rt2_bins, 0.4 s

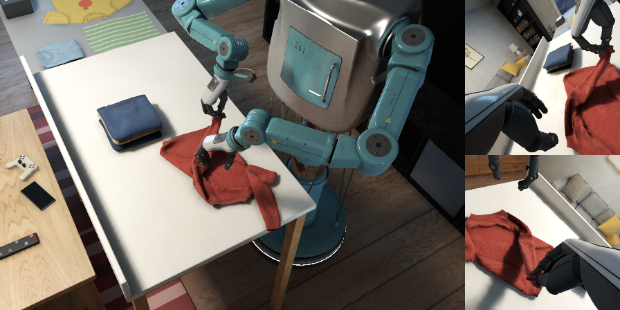R 343 -144 149, -26 5 -96, 94 -20 -26, 0, tips 11 48 121, 22 55 125, 4 55 125. L 497 23 174, 0 0 -100, -52 86 0, 39, tips 15 -19 124, 21 -74 125, 4 -74 125. Base. Camera 1027 643 1171, -45 -47 -76, -75 66 3

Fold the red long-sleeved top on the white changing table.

0 128 128 128 128 128 128 255 128 128 128 128 128 128 128 128 128 132 125 122 128 128 154 167 128 126 128 128 130 128 128 130 128 128 128 128
